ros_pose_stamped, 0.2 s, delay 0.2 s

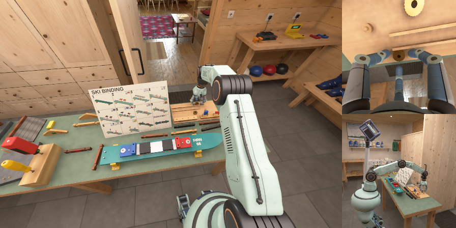R 642 -91 27, -1 0 -100, 64 77 -1, 46, tips 0 -31 147, 27 16 146, -27 16 147. Base. Head -9 52. Camera 47 199 678, 61 -9 -78, -15 -99 0
pose: {position: {x: 0.6417, y: -0.0911, z: 0.0272}, orientation: {x: -0.339, y: -0.941, z: 0.002, w: 0.003}}
gripper: {position: 0.0460}
thumb: {thumb_x: 0.0000, thumb_y: -0.0310, thumb_z: 0.1468}
index: {index_x: 0.0271, index_y: 0.0157, index_z: 0.1464}
middle: {middle_x: -0.0265, middle_y: 0.0156, middle_z: 0.1469}
base: {forward: 0.0000, left: 0.0000, turn_left: 0.000}
head: {pan: -0.150, tilt: 0.901}

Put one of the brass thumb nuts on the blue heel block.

pose: {position: {x: 0.6421, y: -0.0911, z: 0.0228}, orientation: {x: -0.339, y: -0.941, z: 0.002, w: 0.002}}
gripper: {position: 0.0442}
thumb: {thumb_x: 0.0000, thumb_y: -0.0285, thumb_z: 0.1468}
index: {index_x: 0.0251, index_y: 0.0148, index_z: 0.1464}
middle: {middle_x: -0.0240, middle_y: 0.0141, middle_z: 0.1469}
base: {forward: -0.0001, left: 0.0001, turn_left: 0.000}
